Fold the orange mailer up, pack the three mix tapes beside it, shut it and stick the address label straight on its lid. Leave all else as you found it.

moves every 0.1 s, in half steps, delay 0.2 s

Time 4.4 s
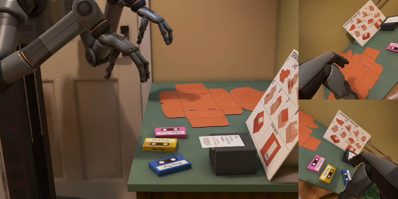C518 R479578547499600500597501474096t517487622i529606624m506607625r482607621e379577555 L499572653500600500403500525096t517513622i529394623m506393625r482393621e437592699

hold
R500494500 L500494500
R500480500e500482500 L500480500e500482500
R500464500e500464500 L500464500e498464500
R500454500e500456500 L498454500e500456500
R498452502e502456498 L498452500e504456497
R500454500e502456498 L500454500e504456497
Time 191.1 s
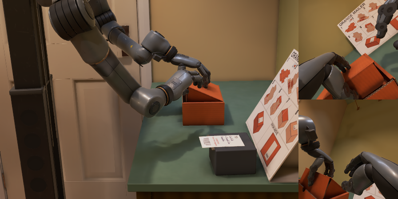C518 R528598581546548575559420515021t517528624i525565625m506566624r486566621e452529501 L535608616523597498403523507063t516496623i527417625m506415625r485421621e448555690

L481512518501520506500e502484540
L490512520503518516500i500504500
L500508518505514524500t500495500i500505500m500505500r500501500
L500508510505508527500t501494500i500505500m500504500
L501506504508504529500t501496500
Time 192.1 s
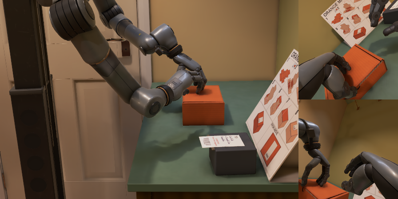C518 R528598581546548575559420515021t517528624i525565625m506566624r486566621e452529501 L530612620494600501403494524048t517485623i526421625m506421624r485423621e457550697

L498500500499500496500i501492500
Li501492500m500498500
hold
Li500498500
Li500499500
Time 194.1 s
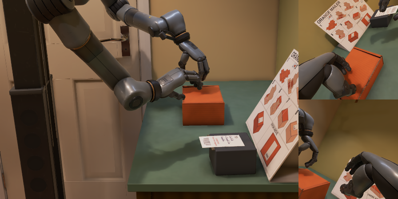C518 R524595559559560554566426512039t517519624i526574625m506575625r485575621e442517493 L533602626488599503415488551035t518476623i526426624m506425624r485426621e462543705

R485512393477536507500 L529484555489568496500t501487497i500506499m500502499
R483520391477536507500 L529484555489566496500t500497500i500502500m500501500
R483522401478532504500 L526484550491560498500t500504500i500499500
R487524413480528504500 L523484544491554498500t499508502i500497501
R491520432485522505500 L516488531491542498500
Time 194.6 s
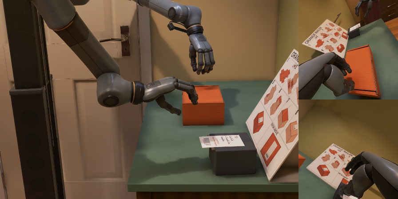C518 R520597531566572521573432506039t517519624i526574625m506575625r485575621e435504488 L540599640493600501456496590024t518470622i526431624m506428624r485428621e472523719

R494514456491516504500 L512492520496528499500
R498506478 L504498509498514500500
L501498504
hold
hold
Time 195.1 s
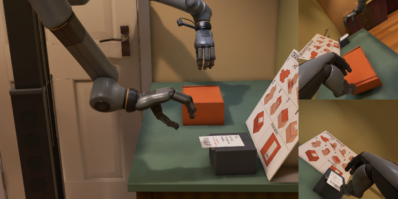C518 R517601515566575501575434500039t517519624i526574625m506575625r485575621e433503488 L544596647494600497488502599033t517478624i526428625m506428624r485428621e477519719

hold
hold
hold
L498500502
hold
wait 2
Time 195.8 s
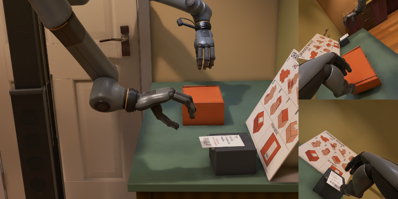C518 R517601515566575501575434500039t517519624i526574625m506575625r485575621e434503488 L544596648494600497488502599033t517478624i526428625m506428624r485428621e477519719

R500520498500502490500
R502542498500502478500e490572522
R509564496500500467500
R518578497499500464500
R533562504501500473500
R550532505501500485500
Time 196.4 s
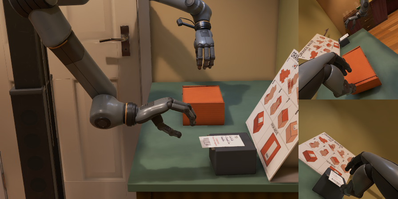C518 R519609514576565501565424500039t517519624i526574625m506575625r485575621e432518493 L543596648494600497488502599033t517478624i526428625m506428624r485428621e477518719

R551512500
R541504500
R524500499
R508500498
hold
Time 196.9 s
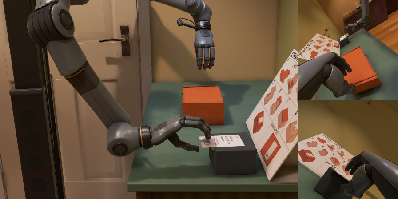C518 R530618515584554501554416500039t517519624i526574625m506575625r485575621e438534504 L544596648494600497488502599033t517478624i526428625m506428624r485428621e477519719

hold
hold
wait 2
R498500498
hold
hold
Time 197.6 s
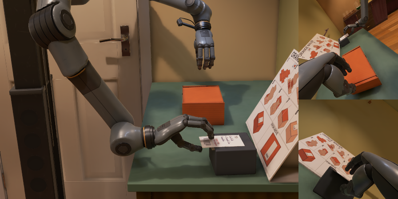C518 R531618515584554501554416500039t517519624i526574625m506575625r485575621e439535504 L544596648494600497488502599033t517478624i526428625m506428624r485428621e477519719

hold
Rt500506500i499493500m500494500r500495500
hold
Rt500506500i499493500m500494500r500495500
Rt500505500i499493500m500494500r500495500
Rt500504500i499493500m500494500r500495500
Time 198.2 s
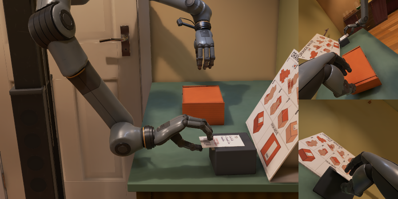C518 R531618514584554501554416500030t517523624i526569625m506570625r485572621e439535504 L543596648494600497488502599033t517478624i526428625m506428624r485428621e477519719

Rt500504500i499493499m500494499r500495500
Rt500505500i499492499m500494499r500495500
Rt500505500i499493500m500494500r500495500
Rt500505500m500495500r500495500
Rt500505500i500495500m500495500r500495500
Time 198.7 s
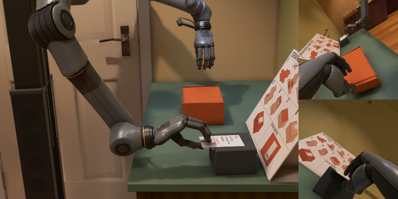C518 R531618514584554501554416500012t517531624i524557625m506561624r486563621e439535504 L543596648494600497488502599033t517478624i526428625m506428624r485428621e477519719

Rt500505500m500495500r500495500
Rt500506500i500498499m500495500r500495500
Rt500504499i500496499m500500499r501492500
R500500500t501508497i499493498m500499499r501492500
Rt502512495i499490496m500498498
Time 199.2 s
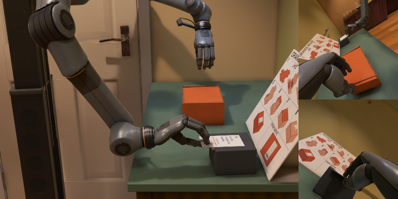C518 R531618514584554501554416500002t517536624i524554625m506554625r487556621e438535504 L543596648494600497488502599033t517478624i526428625m506428624r485428621e477519719

Rt502512495m500497498r500497499
Rt502513495i499490496m500496498r500497498
Rt501512496m500497499r500496498
Rr500497499
hold
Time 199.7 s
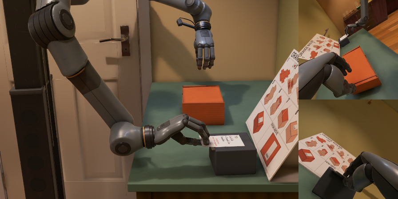C518 R531617514585553501553415500000t517538623i524552625m506553623r487551621e439534504 L543596648494600497488502599033t517478624i526428625m506428624r485428621e477519719

hold
R500494500
R502482500
R504466499e497470474
R506452501e496460470
R510438500e494454469
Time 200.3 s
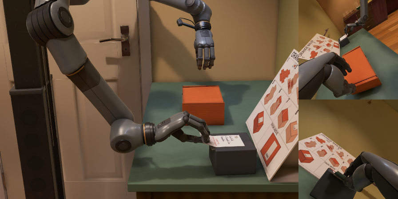C518 R532615514584554501554416500000t516539623i524551625m506552623r487550621e438533503 L544596648494600497488502599033t517478624i526428625m506428624r485428621e477519719

R513426502e493442467
R509408504e492426461
R505400515
R502424553
R502456591498502500500
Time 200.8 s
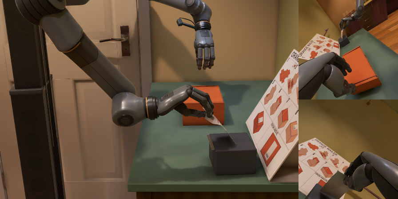C518 R534594515584554501554416500000t516539623i524551625m506553624r487548620e436518493 L543596648494600497488502599033t517478624i526428625m506428624r485428621e477519719

R503480611
R505492617500502498500e504550522
R503498618e508560529
R504500615500502500500e507566535
R502500616500502500500t503510497r500499500e508568541
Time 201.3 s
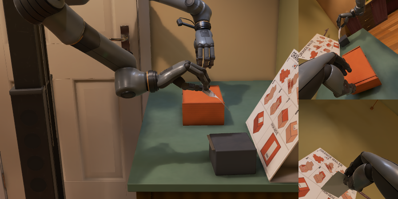C518 R535586538584554499554416500000t516539623i524551625m506553624r487548620e435518493 L543596648494600497488502599033t517478624i526428625m506428624r485428621e477519719

R503498618500502500500e512568549
R503498618e515568556
R503500618500502500500e516568562 L500500500
R502500616e517564568
R502500616500502500500e521558575
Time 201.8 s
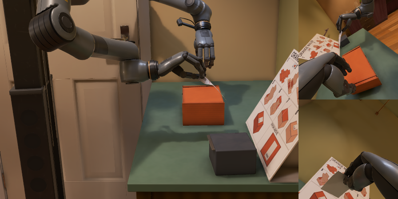C518 R536586573584554496554416499000t517539623i524551625m506553624r487547620e438537506 L543596648494600497488502599033t517478624i526428625m506428624r485428621e477519719

R502498616
R502500616
R503506607500502500500
R502516591
R501526557
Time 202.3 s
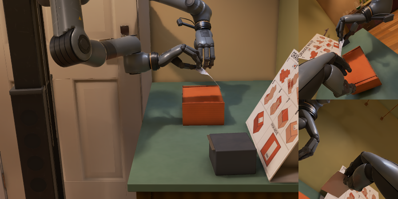C518 R537586602584554495554416498000t517539623i524551625m506553624r487547620e444552527 L544596648494600497488502599033t517478624i526428625m506428624r485428621e477519719

R500532522e513506524
R499522504
hold
hold
hold
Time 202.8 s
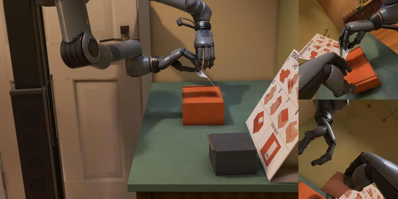C518 R537592616584554494553416497000t517539623i524551625m506553624r487547620e447557541 L544596648494600497488502599033t517478624i526428625m506428624r485428621e477519719

R502504502502506502500
R504508501506512501500
R504508501508514498500
R503508504506512499500
hold
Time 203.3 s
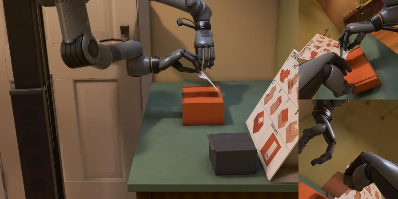C518 R538593616584554491553416492000t517539623i524551625m506553624r487547620e447558543 L544596648494600497488502599033t517478624i526428625m506428624r485428621e477519719

R500500500500504500500
R500500498500502500500
hold
R500502500 L502500498
R500508500502498500500 L504504489
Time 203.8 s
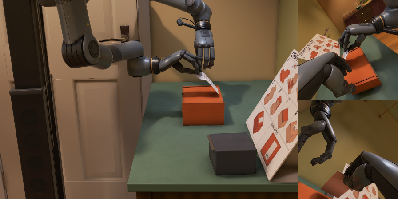C518 R538594616583554488553416487000t517539623i524551625m506553624r487547620e447558547 L543596648494600497488502599033t517478624i526428625m506428624r485428621e477519719

R498516498 L508508476
R489524498502498502500 L510510467
R482530500 L511512463502502500500
R478532502501500504500 L511512463
R478534502499500506500 L513512463
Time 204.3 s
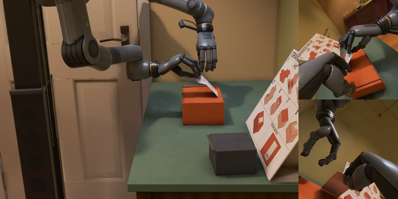C518 R537598616583555490553416487000t517539623i524551625m506553624r487547620e446559548 L545598642494600497488502599033t517478624i526428625m506428624r485428621e479520715

R478536502500500508500 L511512463
R480540502500500508500e497502507 L512512465
R486536501502500510500e501500506 L512510467
R494530499502500510500 L511508471500502500500
R496518501 L505504483
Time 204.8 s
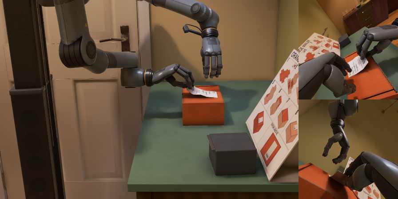C518 R531607617580559490558419487000t517539623i524551625m506553624r487547620e444559550 L548601633494600498489501599033t517478624i526428625m506428624r485428621e484523707

R498510500t502509497i499491497r500498499
hold
L500502502
L502502498
L499504486
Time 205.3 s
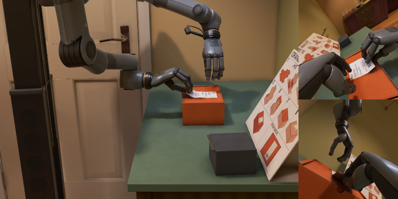C518 R530611617578562490561422486000t517539623i524550625m506553624r487549621e444559551 L550602629494600498490501599033t517478624i526428625m506428624r485428621e486524703

Rr500496498 L496508470
L492514449e511506473
L489518435e513508465
L492528447
L495536466
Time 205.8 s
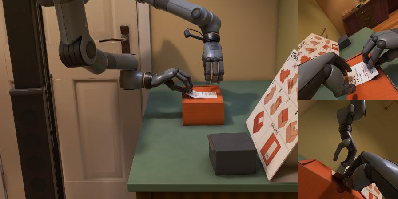C518 R530611617578562490561422486000t517538623i524550625m506553624r487549621e444559551 L548604621494600498490501599033t517478624i526428625m506428624r485428621e488525700

L497536486
L500528498
Ri499493497m500499500 L500520502
L502516500
hold
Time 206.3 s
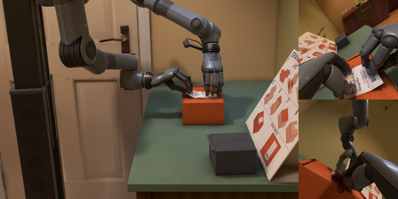C518 R530611617578562490561422486000t517538623i524550625m506553624r487549621e444559550 L547613615494600498490501599033t517478624i526428625m506428624r485428621e488529692

Lm500499501
L500508502t500499499
hold
Rt501507498i500494498 Lm500498501
R502500500t500502499i500498499m500499500r500499499 L500506502500500500500
